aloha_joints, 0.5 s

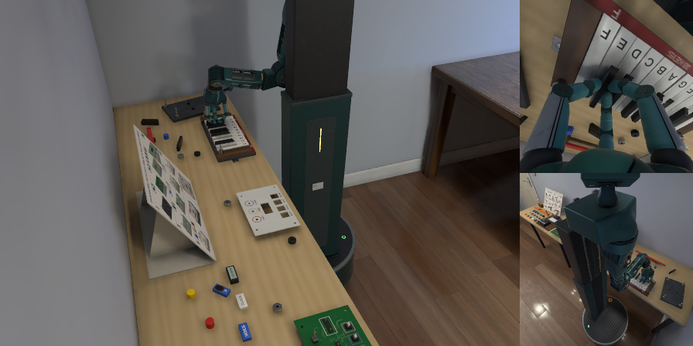R joints -87 3 100 -42 -97 -100, 175 318 48, 3 2 -100, -100 0 -3, 11, tips 0 -17 152, 10 6 151, -10 6 150. Torso joints 756. Base. Camera -1487 610 954, 79 -22 -58, -30 -95 -3
[-1.516, 0.051, 1.748, -0.735, -1.690, -1.752, 0.07, 0.000, -0.017, 0.152, 0.010, 0.006, 0.151, -0.010, 0.006, 0.150, 0.756, 0.000, 0.000, 0.000]

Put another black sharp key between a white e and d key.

[-1.512, 0.054, 1.757, -0.735, -1.694, -1.763, 0.11, 0.000, -0.020, 0.152, 0.012, 0.007, 0.151, -0.013, 0.008, 0.150, 0.756, 0.000, 0.000, 0.000]
